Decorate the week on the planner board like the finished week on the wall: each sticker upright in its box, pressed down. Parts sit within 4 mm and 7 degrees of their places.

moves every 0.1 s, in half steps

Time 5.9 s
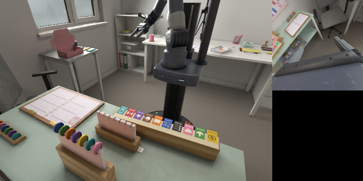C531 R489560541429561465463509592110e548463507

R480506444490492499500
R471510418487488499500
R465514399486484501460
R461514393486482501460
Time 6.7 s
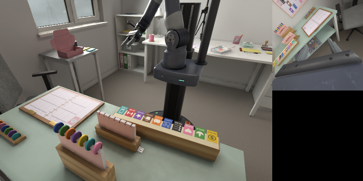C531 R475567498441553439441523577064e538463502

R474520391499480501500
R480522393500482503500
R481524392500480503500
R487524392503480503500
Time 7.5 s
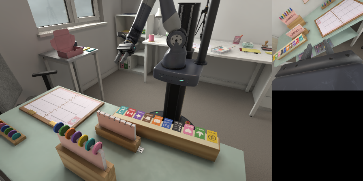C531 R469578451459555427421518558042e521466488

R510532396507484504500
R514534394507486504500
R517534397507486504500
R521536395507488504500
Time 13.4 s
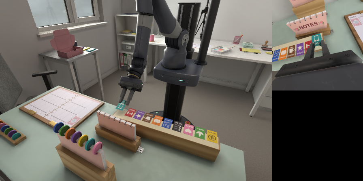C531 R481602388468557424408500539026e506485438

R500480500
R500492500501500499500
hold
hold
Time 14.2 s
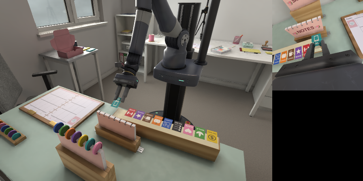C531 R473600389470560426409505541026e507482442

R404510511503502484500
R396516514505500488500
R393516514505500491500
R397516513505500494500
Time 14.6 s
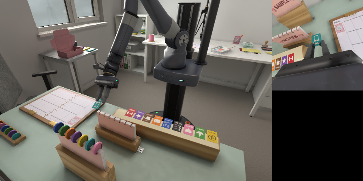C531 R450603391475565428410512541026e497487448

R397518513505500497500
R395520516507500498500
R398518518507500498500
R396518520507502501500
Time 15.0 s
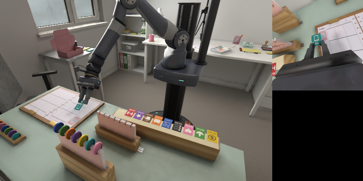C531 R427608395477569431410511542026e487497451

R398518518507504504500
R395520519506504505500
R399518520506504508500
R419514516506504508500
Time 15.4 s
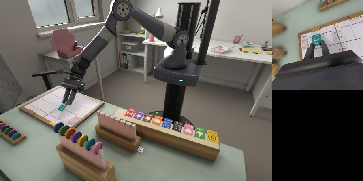C531 R404612399472571435411505545026e478509454

R441510512505504510500
R462506506502504507500
R480502504500502506500
R490500502
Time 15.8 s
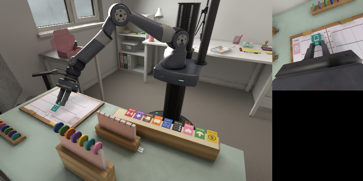C531 R396614400468571437411500546026e476515454

hold
hold
R501498501
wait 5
R503498500
hold
hold
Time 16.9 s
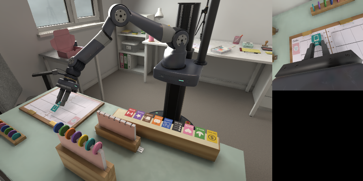C531 R396614400467571437411500546026e475516454

R503498500
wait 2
R500506503500502500500
R499516504
R499522504
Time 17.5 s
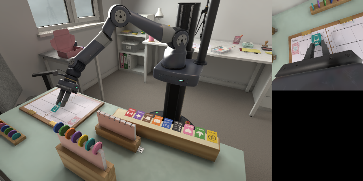C531 R396616401467571437412500547026e475517454

R499522504
R499522504500502503500
R499520501
R500512500
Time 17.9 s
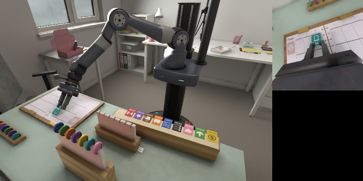C531 R395620401466570438412499548026e474520454

R501506501
R501502501
hold
hold
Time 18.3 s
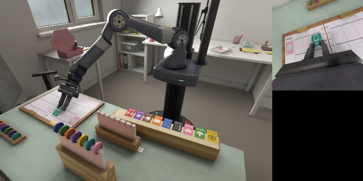C531 R395622401466570438412499548026e473521454

hold
R501498501500500500516
hold
hold
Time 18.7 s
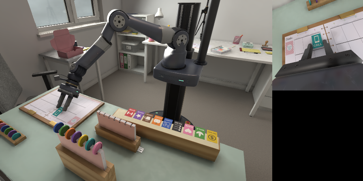C531 R395622401466570438412499548042e473521454

hold
R503494500
R503488500
R501488501
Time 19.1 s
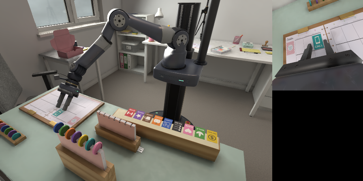C531 R395621401466570438412499548042e474521454

R501494501
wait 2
R500496497500500500460
R498496496500500500460
R498500496500500500462
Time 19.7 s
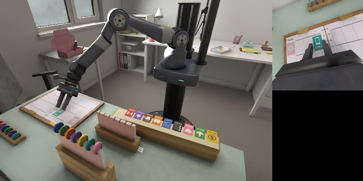C531 R395620401466571438412499548030e474520454

R500506497
R500514500
R500520500
R500514500
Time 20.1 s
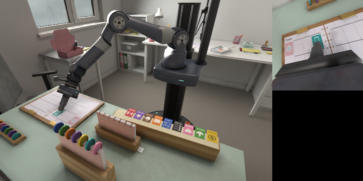C531 R395623400466570438412499548000e473523453

R500510500
R501500499
R498492496
R492490485
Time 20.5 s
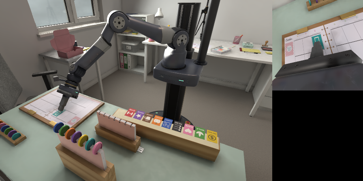C531 R394622400466571438412500548000e473523453

R490494478
R493508483
R497516492
R500510497
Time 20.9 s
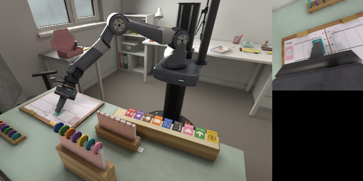C531 R392623397466570438412499548000e473525452

hold
R501500496
R500492494
R493490483
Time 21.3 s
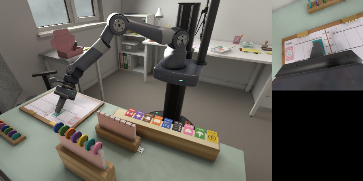C531 R392622396466571438412499548000e473525451

R490494478
R493506483
R497514495
R499510499
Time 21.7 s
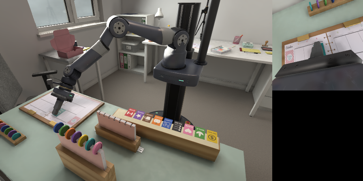C531 R390623392466570438412499548000e473528450

hold
hold
R500496500
R504484498
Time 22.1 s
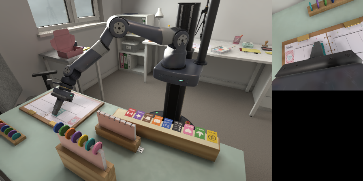C531 R390622392466571438412500548000e473528450

R525476499498498496500
R551476497497498492540
R575476494495498490540
R593470489494496492540
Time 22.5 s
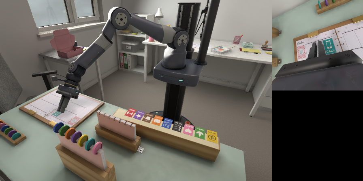C531 R403617391471571435412506546013e476519449

R600466487494498495534
R598464486494500497500
R598464486494500500500
R597466488494500500500
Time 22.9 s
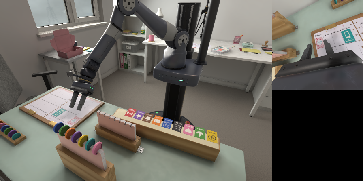C531 R424610388472568432412509546043e485503447

R599468489
R597470490499500501500
R599472492
R600476493499502501500
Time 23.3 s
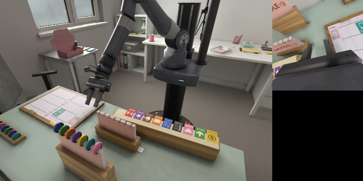C531 R446603385470567432412508546043e495490445

R600480496500500503500
R600484499
R600488499500498503500
R600492499502496504500
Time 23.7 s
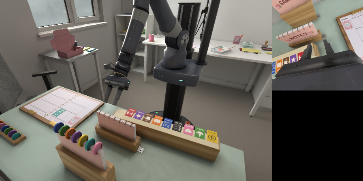C531 R468600385469566432411506546043e507482442

R600500499502494504500
R596506500503494505500
R579512498503494505500
R557512500502494504500
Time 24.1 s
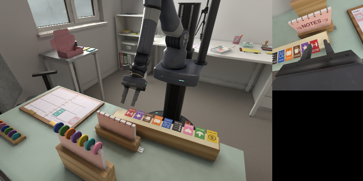C531 R487602384469567432409501542043e515480436

R535512499501494501500
R520508499501496501500
R508504500
R506500500
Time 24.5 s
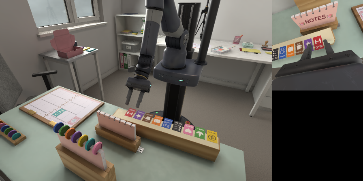C531 R491604384470567432408500540043e517481433

hold
hold
R499500501
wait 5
R499500501
hold
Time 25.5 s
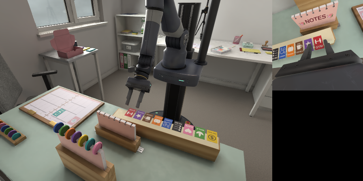C531 R491604384470567432408500540043e516481433

hold
hold
R501508501
R499518501
R499522501
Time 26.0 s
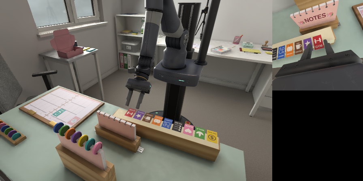C531 R491606384470567432408500540043e515483431

R499520501
R500512500
hold
hold
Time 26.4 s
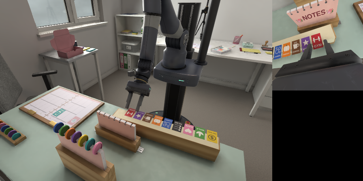C531 R490609384470567432408500540043e513486429

hold
R501504501
R503508500
R503508500
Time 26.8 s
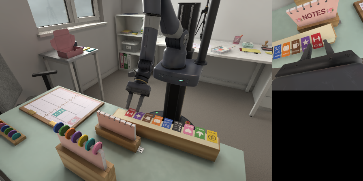C531 R491610384470567432408500540043e513486429

R501506501
R499504501
hold
hold
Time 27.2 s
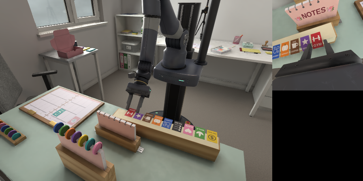C531 R491611384470567432408500540043e512487428

R501498501500500500484
hold
hold
hold
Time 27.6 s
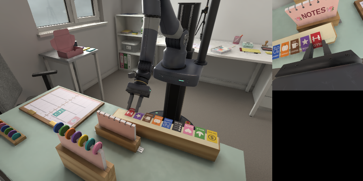C531 R491611384470567432408500540027e512487428

hold
hold
hold
hold
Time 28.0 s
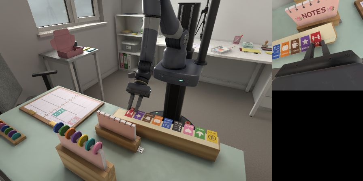C531 R491611384470567432408500540027e512487428

hold
hold
hold
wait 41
R500498500499500501500
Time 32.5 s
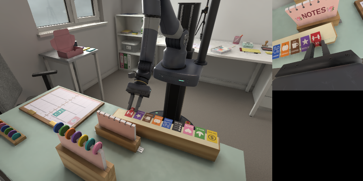C531 R491611384470567432408500540027e512487428

hold
hold
R500494503
R500488503
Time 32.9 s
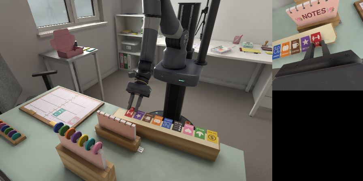C531 R491610384470567432408500540027e512487428

R501480501
R500470500
R500462500
R500462503
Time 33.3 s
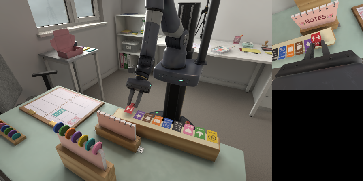C531 R491603384470567432408500540027e516482432

R500470503
R499478501
R500490500
hold
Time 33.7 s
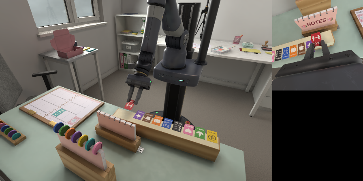C531 R491600384470567432408500540027e519478436

hold
hold
R476496508503502497500
R448492516505504494500
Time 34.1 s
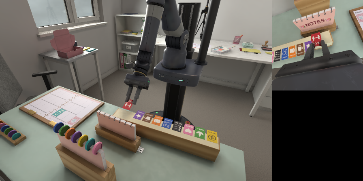C531 R487599385470568433409500541027e519477437

R419494521508504494500
R401502524513502498500
R394512529514502499500
R397516528513502501500
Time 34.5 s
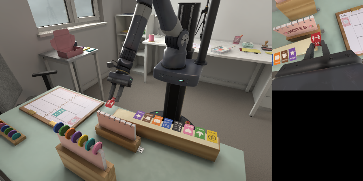C531 R466601390471574440410499543027e511478444

R418514523509500502500
R443510516506500503500
R471506509
hold
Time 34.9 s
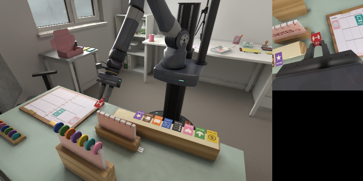C531 R455603393470576443410496543027e504482446

hold
hold
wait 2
R503498500
hold
